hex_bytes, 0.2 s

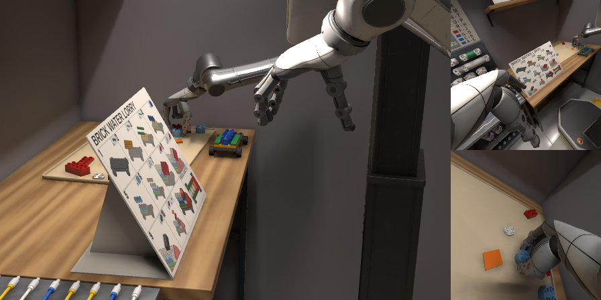R -143 553 1981, 0 100 0, -89 0 46, 25, tips 15 28 134, 26 70 135, 7 69 135, -11 44 70. L 128 233 929, 15 94 30, 90 0 -44, 104, tips 9 10 133, 25 -112 135, 6 -113 135, -11 -113 131. Base. Camera 578, 1 30 95, 100 -2 0

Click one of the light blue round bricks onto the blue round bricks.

800800800800800800EAD80B87D7BD7F97A87DE7FA7B77DC8008017ED800800800800800800000800800800800800800800800800800800800800800800
